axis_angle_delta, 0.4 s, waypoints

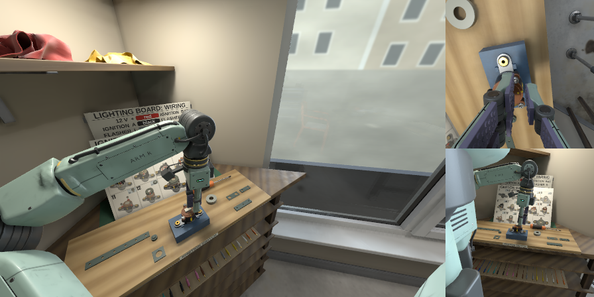R 556 -126 125, 1 10 -99, -100 9 0, 13. Base. Camera 236 -44 484, 77 -43 -47, -48 -87 0

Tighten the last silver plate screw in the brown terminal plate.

position: 0.3 -1.2 -0.9; rotation: 0.26 -0.04 -0.97 15.2
base: 0.0 0.0 0.0
